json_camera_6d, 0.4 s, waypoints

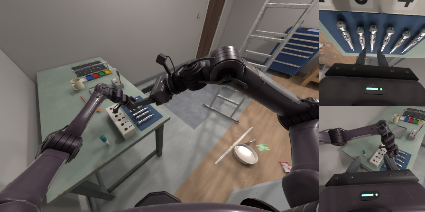R -68 -36 416, -82 24 52, 22 -70 68, 70. L -159 14 774, 39 35 85, -62 -58 53, 32. Camera 629, 0 -70 -71
{"right": {"position": [-0.068, -0.036, 0.416], "rotation": [-0.528, -0.668, -0.525, 0.216, -0.703, 0.677], "gripper": 0.070}, "left": {"position": [-0.159, 0.014, 0.774], "rotation": [-0.675, 0.737, 0.007, -0.624, -0.576, 0.528], "gripper": 0.032}}

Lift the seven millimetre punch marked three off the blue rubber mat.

{"right": {"position": [-0.078, -0.055, 0.451], "rotation": [-0.501, -0.566, -0.654, 0.077, -0.783, 0.618], "gripper": 0.046}, "left": {"position": [-0.126, 0.025, 0.759], "rotation": [-0.694, 0.681, 0.232, -0.519, -0.698, 0.494], "gripper": 0.032}}
